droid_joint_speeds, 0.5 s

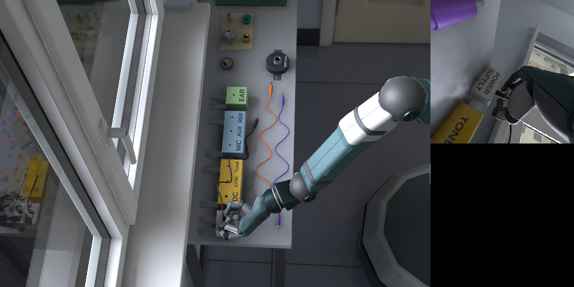R joints -31 43 105 -43 -78, 672 333 54, 93 -13 -34, 13 99 0, 9, tips 16 30 106, 18 63 107, 6 44 64. Torso joints 478. Camera 400 1032 1766, 17 -46 -87, -97 -22 -7

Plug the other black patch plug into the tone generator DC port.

[-0.02, -0.12, 0.15, 0.00, 0.00, 0.30, 0.002, -0.060, 0.032, -0.002, 0.058, 0.032, 0.000, -0.001, 0.012, 0.000]
